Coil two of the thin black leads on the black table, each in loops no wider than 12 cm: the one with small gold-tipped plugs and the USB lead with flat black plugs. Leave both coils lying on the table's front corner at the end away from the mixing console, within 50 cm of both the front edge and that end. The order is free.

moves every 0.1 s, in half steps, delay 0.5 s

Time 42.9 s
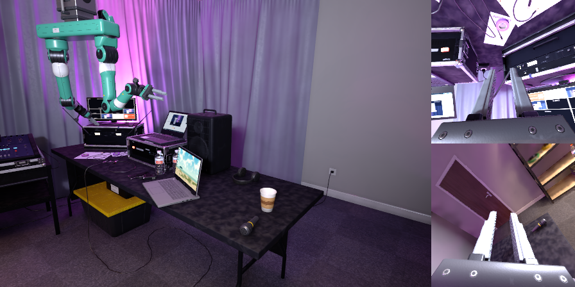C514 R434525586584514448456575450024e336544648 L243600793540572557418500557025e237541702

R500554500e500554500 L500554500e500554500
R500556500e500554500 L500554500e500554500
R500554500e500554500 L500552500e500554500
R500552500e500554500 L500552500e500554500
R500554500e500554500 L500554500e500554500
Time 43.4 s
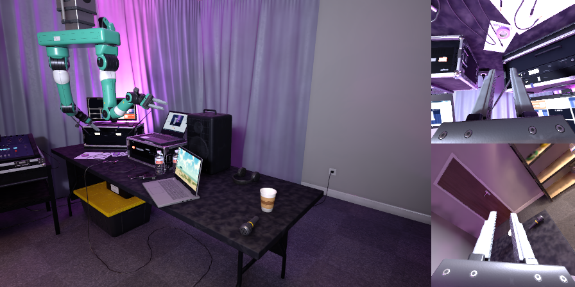C514 R434537586584514448456575450024e336555648 L243612793540572557418500557025e237552702

R500552500e500554500 L500554500e500554500
R500552500e500554500 L500552500e500554500
R500554500e500554500 L500554500e500554500
R500552500e500554500 L500552500e500554500
R500554500e500554500 L500554500e500554500
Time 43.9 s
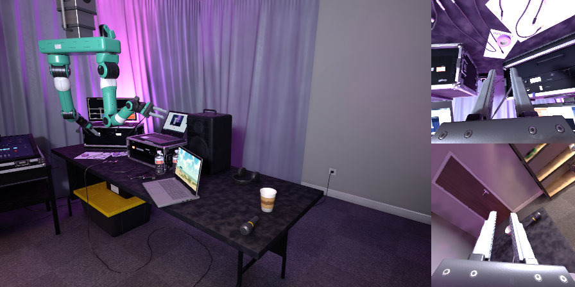C514 R434549586584514448456575450024e335567648 L243623793540572557418500557025e237563702

R500554500e500554500 L500554500e500554500
R500552500e501554498 L500552500e500554500
R500554500e500554500 L500554500e500554500
R500554500e500554500 L500554500e500554500
R500554500e500554500 L500556500e500554500
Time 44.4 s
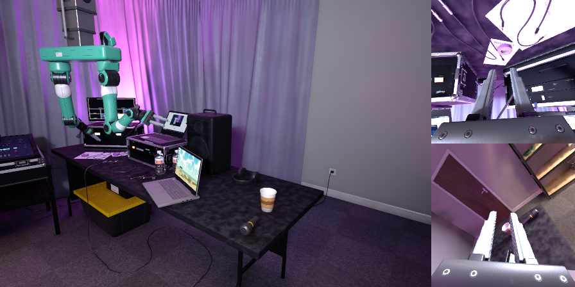C514 R434561586584514448456575450024e335580648 L243635793540572557418500557025e237577702

R500554500e500554500 L500554500e500554500
R500552500e500554500 L500552500e500554500
R500552500e500554500 L500552500e500554500
R500554500e500554500 L500554500e500554500
R500550500e501554498 L500550500e500554500
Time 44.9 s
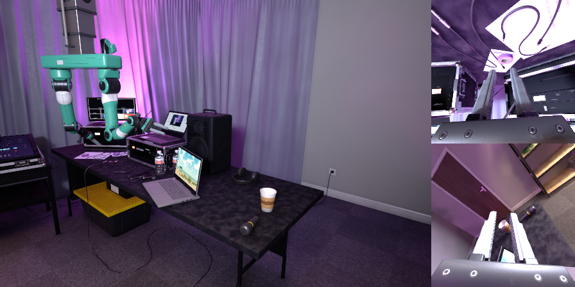C514 R434572586584514448456575450024e335591648 L243647793540572557418500557025e237588702

R500544500e504554497 L500544500e501554498
R500534500e506548497 L500534500e501548498
R500524500e504534497 L500524500e501534498
R500514500 L500514500
hold
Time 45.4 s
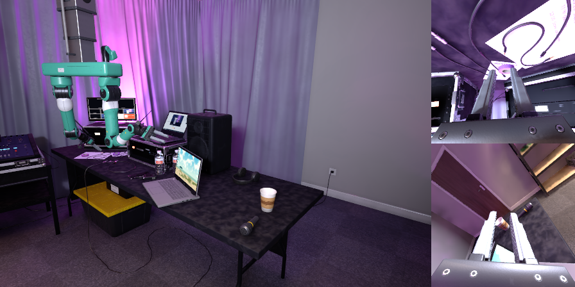C514 R434583586584514448456575450024e336603648 L243658793540572557418500557025e237599702

hold
hold
hold
L499504502
L501508503
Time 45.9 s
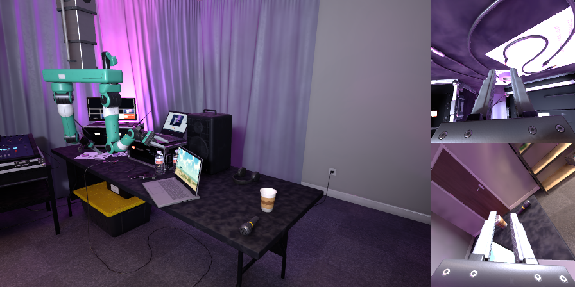C514 R434589586584514448456575450024e336609647 L243663793540572557418500557025e237606702

L502516508497500501500
L505524512496500503500
L505530516496500503500
L506532515496500503500
L503526511
L501518507
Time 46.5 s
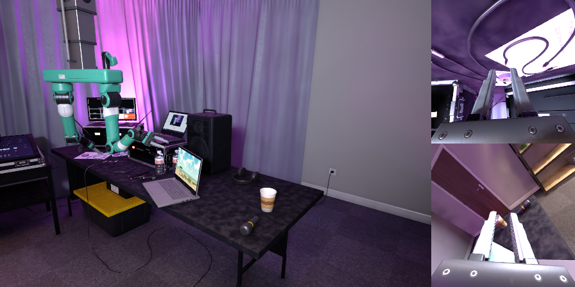C514 R434589586584514448456575450024e336609647 L243664793540572557418500557025e237605703

hold
hold
hold
hold
L502502501
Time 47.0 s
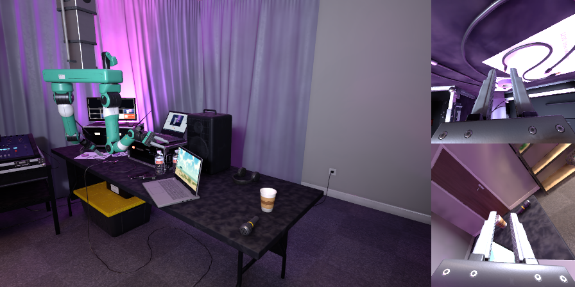C514 R434589586584514448456575450024e336609647 L244670796539574555418500557025e236604708

L502504501
L500506500
L500508500
L500510500
L500510500
L500510500
L500508500
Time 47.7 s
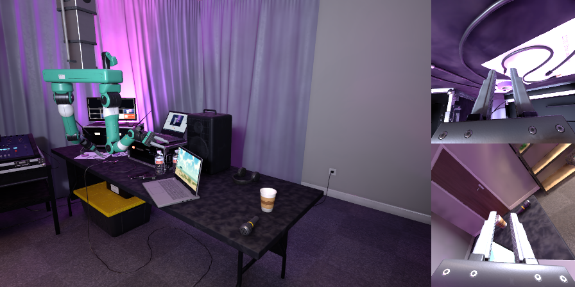C514 R434589586584514448456575450024e336609647 L244671797538574555418500557025e236603708

L500510500
L500508500
L500508500
L500508500
L500500500
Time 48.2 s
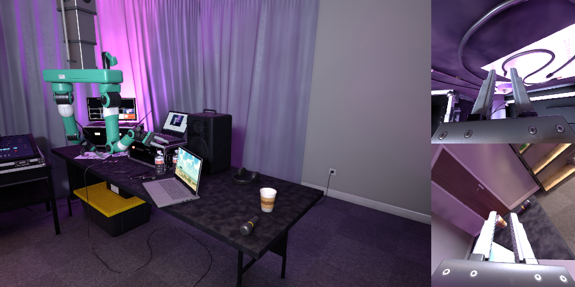C514 R434589586584514448456575450024e336609647 L244673797539574555418500557025e236603709

hold
hold
hold
hold
hold
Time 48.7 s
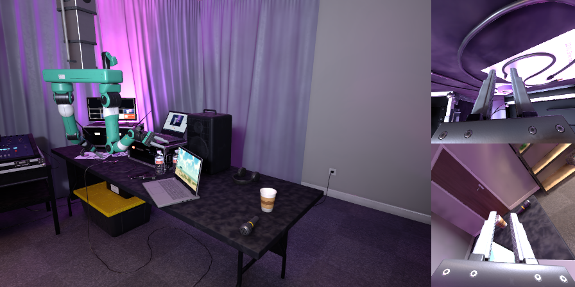C514 R434589586584514448456575450024e336609647 L244674797539574555418500557025e235603710

L501500498497500501490
L503500499497500501490
L503500499499500502490
L500500500500500500492
L500500500500500500492
L500500500500500500492
hold
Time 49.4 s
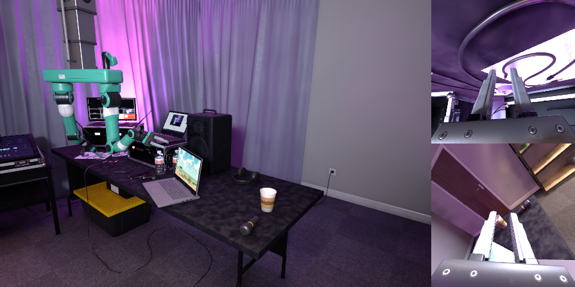C514 R434589586584514448456575450024e336609647 L244674796538575555418500557015e236603710

L500500500500500500495
hold
hold
hold
hold
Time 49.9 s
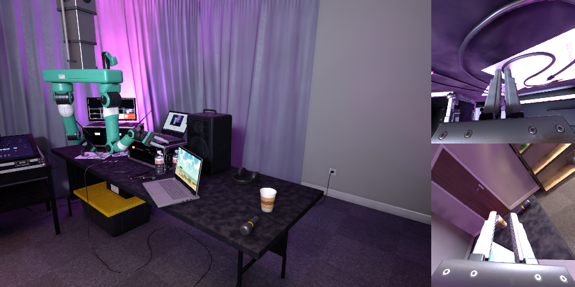C514 R434589586584514448456575450024e336609647 L245674797538575554418500557005e236603710

L497488501501498498500
L493472501504496497500
L484442496507492495500
L478412490512488491500
L475386479516486488500
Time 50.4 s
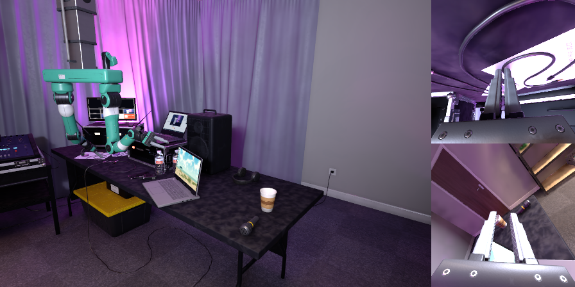C514 R434589586584514448456575450024e336609647 L245674796538575554418500557004e236603710

L475372470517486489500
L486370463519490490500
L502374464520494488500
L530388475526504487500
L551400491531512485500
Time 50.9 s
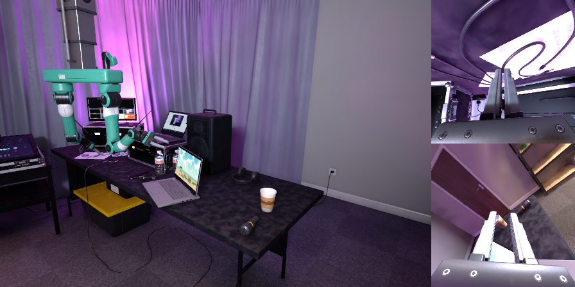C514 R434589586584514448456575450024e336609647 L241661795537570561415500552004e237606701

L571410503537518484500
L579414510539520483500
L582414509540520481500
L578412507541518479500
L574408502540516477500
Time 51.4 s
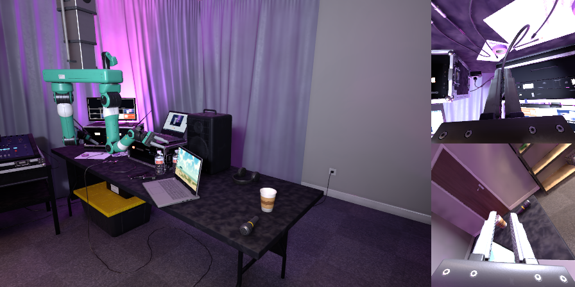C514 R434589586584514448456575450024e336609647 L242638789539558571413499549004e240608691

L570404498541514475500
L563400494542512473500
L556398490542510470500
L547398485540508469500
L538398480538504469500
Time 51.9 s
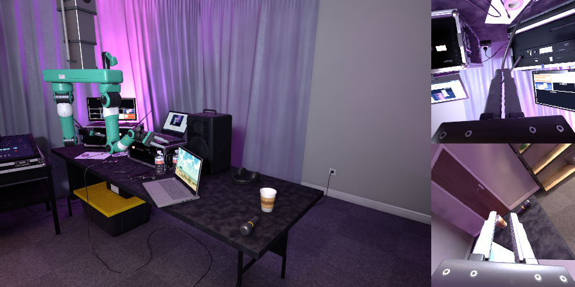C514 R434589586584514448456575450024e336609647 L259618791556528578420494560004e242609686

L530398478537502466500
L520400477534498464500
L511410476529496464500
L503422479523496467500
L497444485516496475500
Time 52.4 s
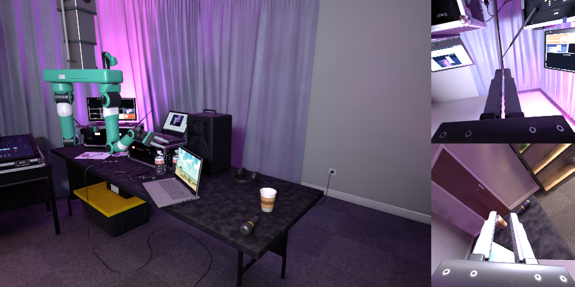C514 R434589586584514448456575450024e336609647 L271597789564494577423492563004e244609683

L496464491510496483500
hold
hold
L498498499501500498500
hold
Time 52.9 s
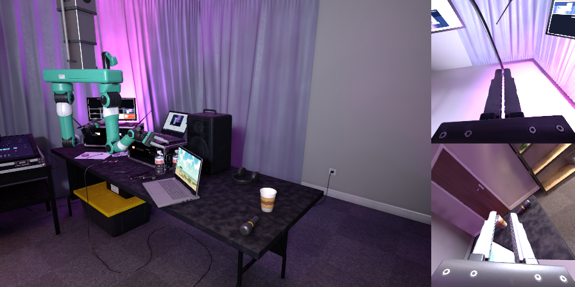C514 R434589586584514448456575450024e336609647 L274580785558466574421497561003e245609679

L500500500
hold
hold
hold
hold
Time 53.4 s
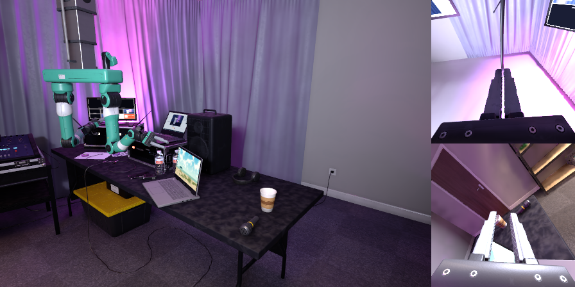C514 R434589586584514448456575450024e336609647 L273577784555460574420500560003e245609678

R500498500 L500498500
R500488500e500488500 L500488500e500488500
R500474500e500474500 L500474500e500474500
R500456500e500458500 L500456500e500458500
R500442500e504450497 L500442500e499450502
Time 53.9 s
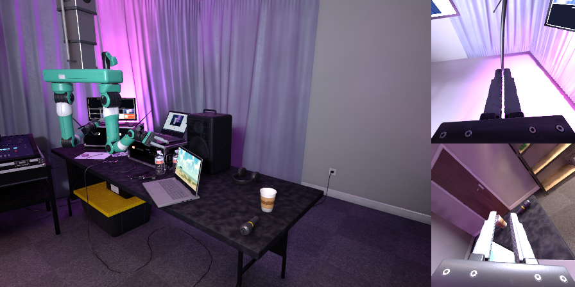C514 R434589586584514448456575450024e336609647 L273577784555460574420500560003e245609678

R500436500e506446497 L500434500e499446502
R500440500e504446497 L500438500e499446502
R500446500e500446500 L500444500e500446500
R500446500e500446500 L500446500e500446500
R500448500e500446500 L500448500e500446500
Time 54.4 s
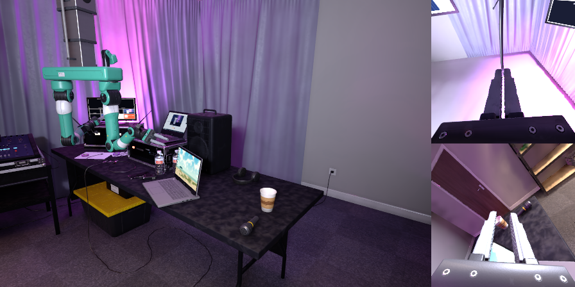C514 R434583586584514448456575450024e337603647 L273571784555460574420500560003e245603678

R500448500e500446500 L500448500e500446500
R500448500e500446500 L500448500e500446500
R500446500e500446500 L500446500e500446500
R500452500e496446503 L500452500e500446500
R500464500e494452503 L500464500e501452498
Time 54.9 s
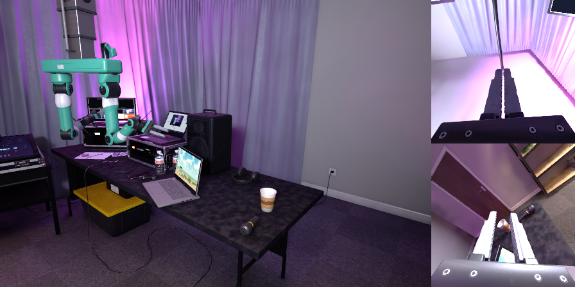C514 R434572586584514448456575450024e337594647 L273560784555460574420500560003e245594679

hold
hold
hold
hold
hold
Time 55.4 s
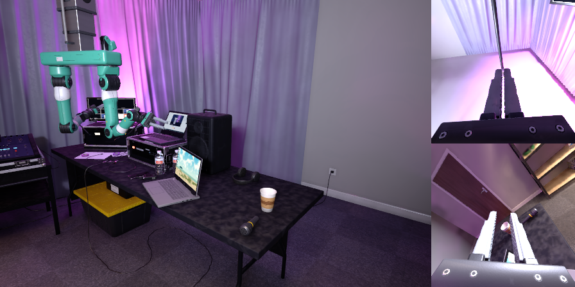C514 R434560586584514448456575450024e337581647 L273548784555460574420500560003e245581678

hold
hold
R502498501 L501498498
R506494501 L509496491503502499500
R517486503499498497500 L521494479505504498500
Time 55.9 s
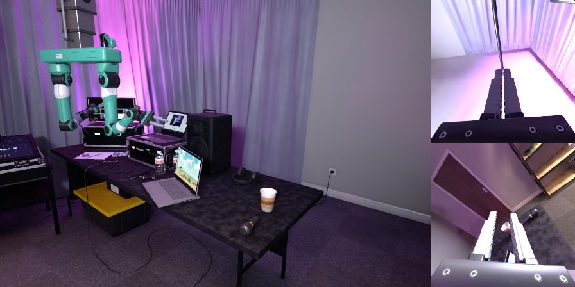C514 R434560586584514448456575450024e336579647 L273548784555460574420500560003e245579678

R537470504497494494500 L540490456509508496500
R555454508494490490500 L558486432513510493500
R573436513492488486500 L572484407517512491500
R582424518490488485500 L577484390517512489500
R578424520492488486500 L570490379513510489500
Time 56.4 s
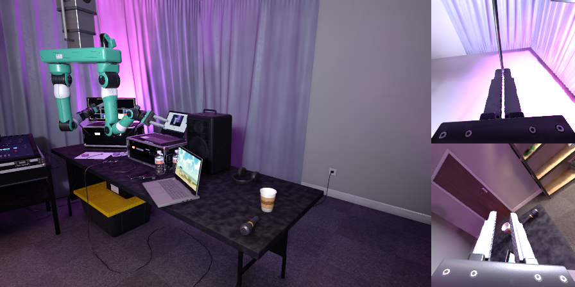C514 R434559587584514448456575450024e337579647 L274547783555460573420500560003e245579678

R567430519493488487500 L562494372510510490500
R547448515496490491500 L555502373504512493500
R531466510497494494500 L554508374501516498500
L556508374500524500500
R507494504 L562504372500532500500
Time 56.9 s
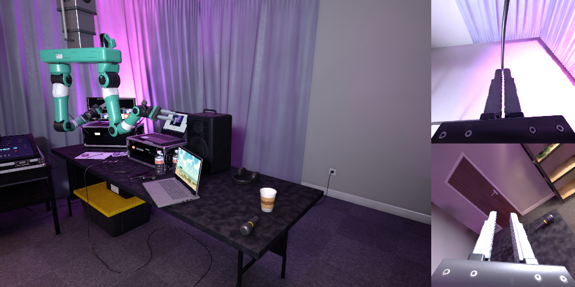C514 R447548589588505453466575444024e346579642 L287544767557450565424498565003e243579668

L562500367501540498500
L559496361503546499500
L549496358503548499500
L538496357503550499500
L528496358501550498500
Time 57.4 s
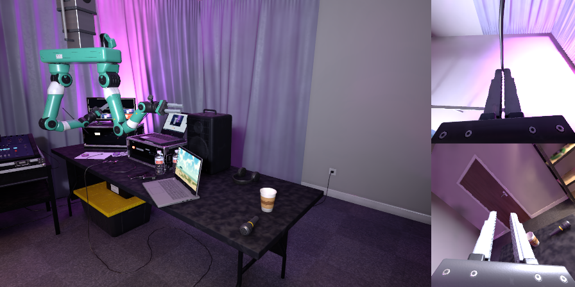C514 R455540591591499458473575440024e355577638 L299545740562447558432500573003e229573655

L519496362501550498500
L509498368502550501500
L502498373502550501500
L495500376502550501500
L491500381501550498500
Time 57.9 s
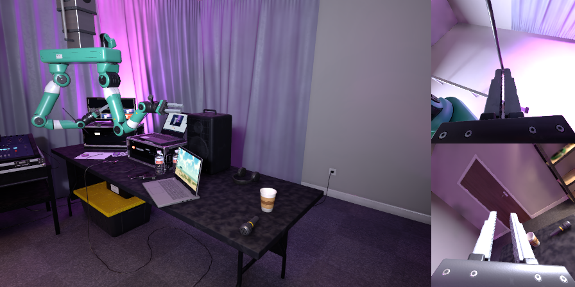C514 R455539591591499458473575440024e356577638 L310545710578446533461500592003e209568662

L483500386501550498500
L475500388501550498500
L467500390502550501500
L460498395502550501500
L453498399500548500500
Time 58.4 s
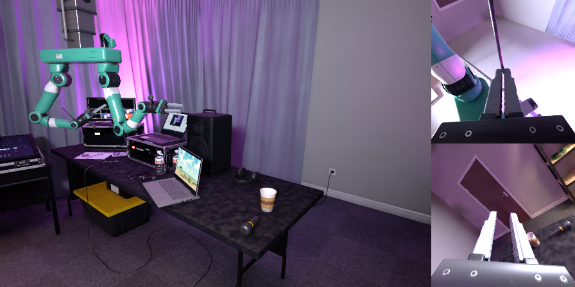C514 R455539591591499458473575440024e356577638 L311545684584447504495500600003e199565678

L448500405500548500500
L446500415500546500500
L448500428500540500500
L458498447501530498500
L473498467501520498500
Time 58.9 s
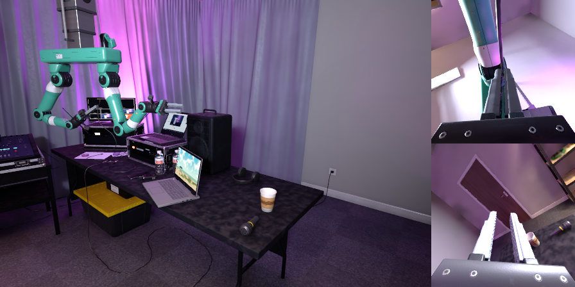C514 R455539591591499458473575440024e356577638 L305545664582447478526500597003e197563690

L485500482
L493500492
hold
hold
hold
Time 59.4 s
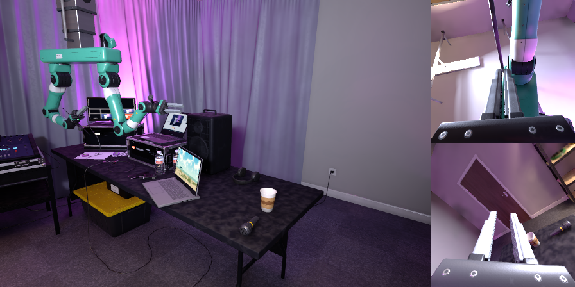C514 R455539591591498458473575440024e356577638 L295545649573447456552500585003e201560707

hold
hold
hold
hold
hold
